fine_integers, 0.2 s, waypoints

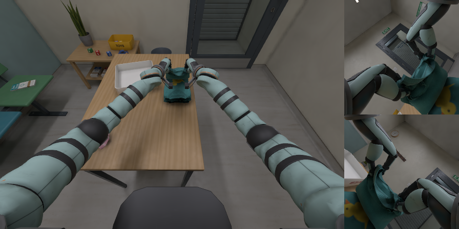R 723 -77 982, 63 16 -76, 71 27 65, 3, tips 13 28 106, 18 44 106, 3 44 107. L 724 18 982, 63 -16 -76, -70 28 -65, 1, tips 13 -29 105, 18 -43 106, 3 -42 106. Base. Head 0 48. Camera 123 0 1389, 59 0 -81, 0 -100 0
72335,-7691,98244,14935,21065,7274,260,1306,2834,10574,1786,4354,10592,250,4354,10702,72437,1824,98207,-14808,21164,-7326,118,1346,-2856,10504,1833,-4309,10580,282,-4159,10630,0,0,0,14,8362

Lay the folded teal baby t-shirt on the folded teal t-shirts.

71779,-7717,97573,14861,20976,7339,0,1815,6931,8276,1481,1754,9092,470,2772,9782,71890,1789,97640,-14696,21042,-7421,0,1821,-6688,8347,1412,-1672,9000,499,-2702,9698,22,-18,0,22,8362
